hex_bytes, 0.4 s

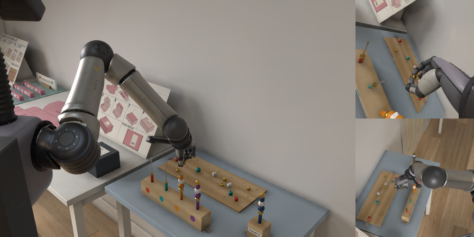R 14 633 1031, 0 100 0, 38 0 92, 3, tips 15 26 91, 15 47 92, 6 37 59, -8 34 52. Base. Camera 764, -1 41 91, 100 1 0

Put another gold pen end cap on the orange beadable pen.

751594707800800800FFA800800800800800800800800800800800800800800800
